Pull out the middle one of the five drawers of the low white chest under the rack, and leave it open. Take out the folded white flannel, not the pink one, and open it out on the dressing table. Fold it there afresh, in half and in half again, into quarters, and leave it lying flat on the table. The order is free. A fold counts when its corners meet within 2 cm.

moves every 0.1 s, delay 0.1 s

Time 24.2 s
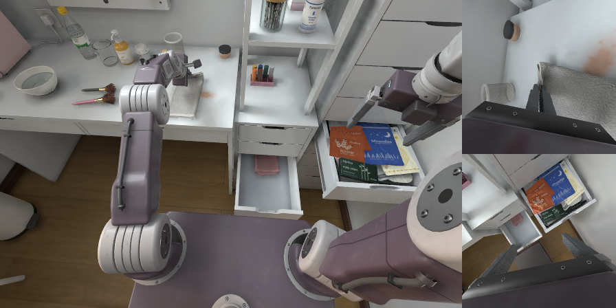C559 R586597322507598516591500458110e549537256 L457651444507571571494571430005e454586334

L500495498500499500500
L504484493497494495500
L506473488494489490500
L504475485493486489500
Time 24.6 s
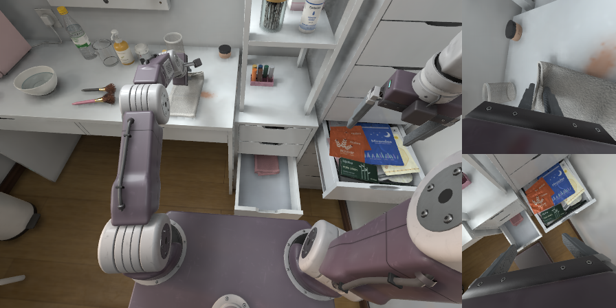C559 R586597322507598516591500458110e549537256 L458648444506571570498571429035e455584334

L500483487494485489500
L496492489495484489500
L493497490496484489500
L492499490496484489500
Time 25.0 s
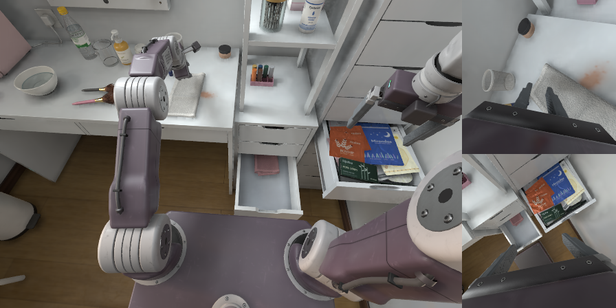C559 R586597322507598516591500458110e549537256 L458641439503576565525562426034e456578331

L492498490496484489503
L492498490496484489500
L492499489496484490500
L492499490495484490500
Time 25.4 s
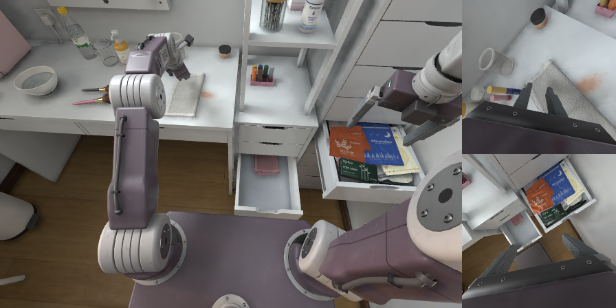C559 R586597322507598516591500458110e549537256 L454640435501579561551552432034e455576330

L492499490495484489500
L492499490496484489500
L492499489496484489500
L493498489496484490500
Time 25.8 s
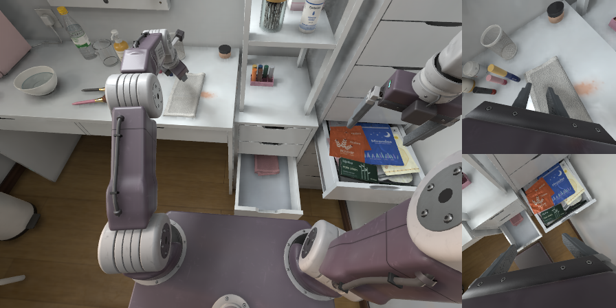C559 R586597322507598516591500458110e549537256 L451640431500583556573538443037e454575330

L493498490496484490500
L493499490496484489500
L492499490496484489503
L492499490496484490500
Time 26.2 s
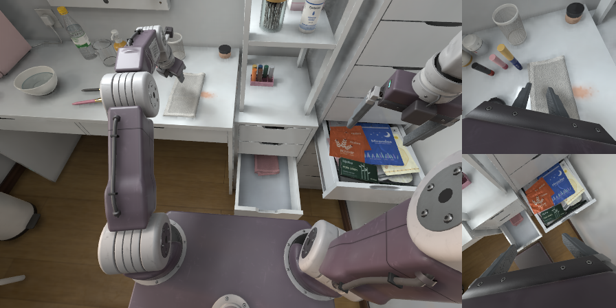C559 R586597322507598516591500458110e549537256 L448640427500586551589522461037e452574329

L493499490496484490500
L493498490496484489500
L494498491496485490500
L496499493497490494500
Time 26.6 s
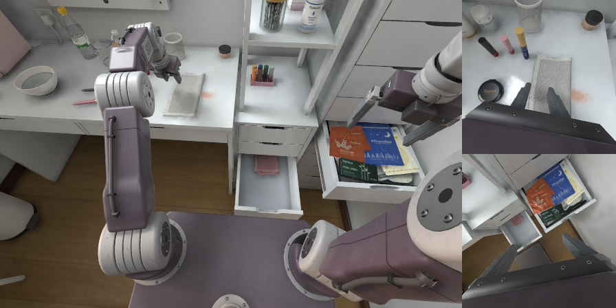C559 R586597322507598516591500458110e549537256 L445640423502589546598506483040e450574329

hold
L500499499
hold
hold
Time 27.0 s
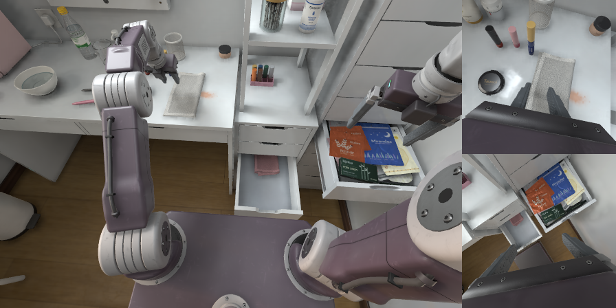C559 R586597322507598516591500458110e549537256 L444640422503590544600500492040e449574329

L499514500
L499527500
L499529500
L499521499
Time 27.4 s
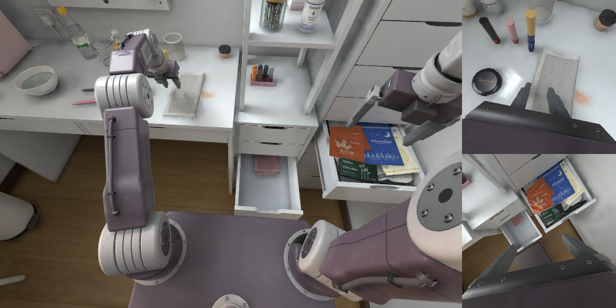C559 R586597322507598516591500458110e549537256 L444647422503590543600501491040e449576330

L499517499
L500513499500500500490
L501507499
L502502499500500499490
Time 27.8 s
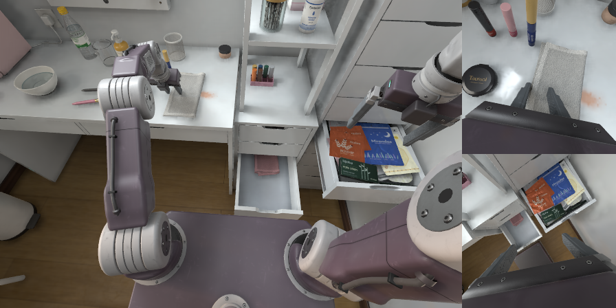C559 R586597322507598516591500458110e549537256 L443654422503590543600500491033e449578331

L502500499501500500490
L502500499500500500490
L502499499500500500490
L502500499
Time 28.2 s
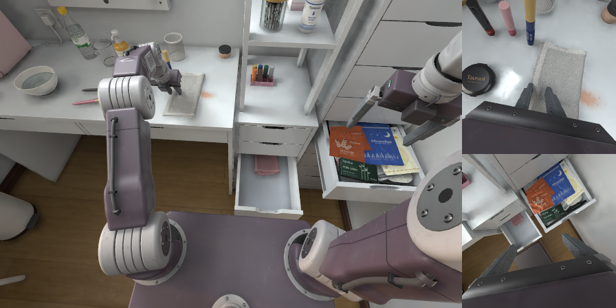C559 R586597322507598516591500458110e549537257 L444654422504590543600500491020e449578331

L502500499500500500490
L502498499500500500490
L503491499500500500495
L505483499500500500495
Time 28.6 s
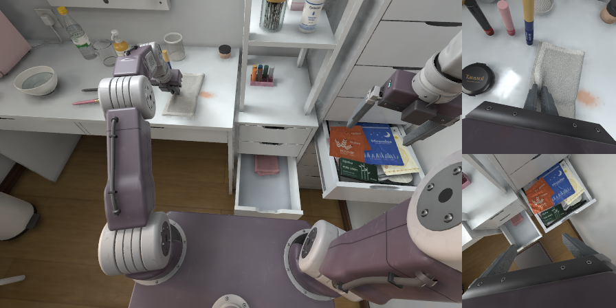C559 R586597322507598516591500458110e549537257 L445654422504590544600500491006e449578331

L506478499
L505479499
L503486499
L501495499500500500490
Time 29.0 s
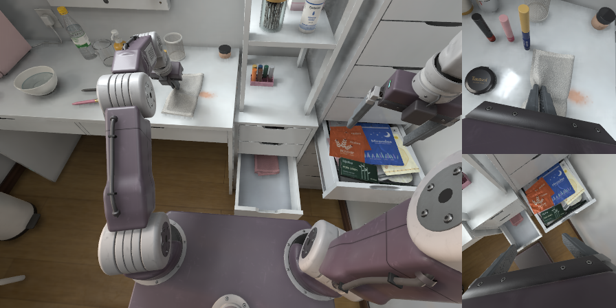C559 R586597322507598516591500458110e549537257 L447646422504590544600500491006e450575329

hold
hold
hold
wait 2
L496505500
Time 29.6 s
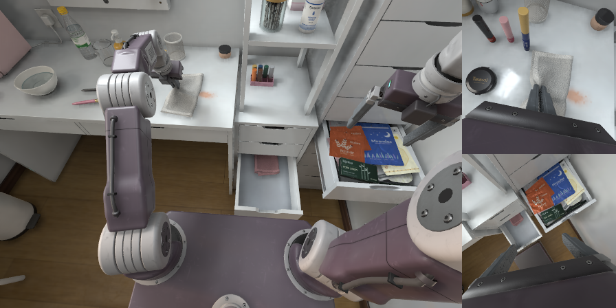C559 R586597322507598516591500458110e549537256 L447646422503590544600500492005e451574329

L492512500
L491516500
L492515500500501500516
L495508499
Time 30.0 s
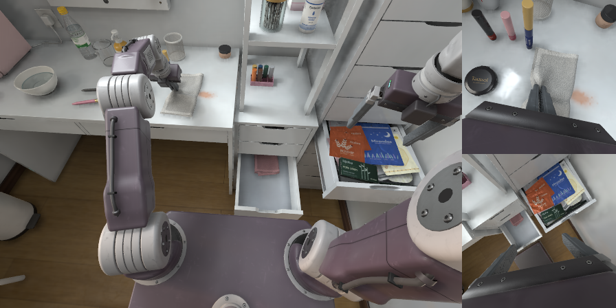C559 R586597322507598516591500458110e549537256 L445650422504590543600500492005e449577330

L498500499501500500528
L500497499
L500493499
L500476499
